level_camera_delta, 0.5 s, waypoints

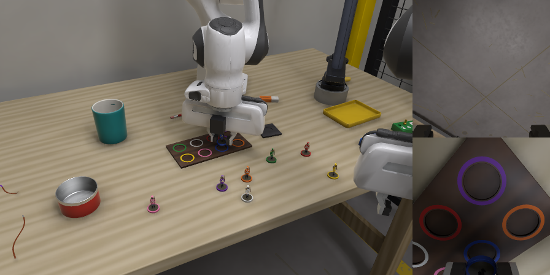R 41 475 716, 0 100 0, 95 0 -31, 24. L 307 360 348, 0 100 0, 94 0 -34, 80. Camera 508, 0 55 83, 100 0 0

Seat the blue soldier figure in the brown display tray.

R500505499500500500497 L500500500
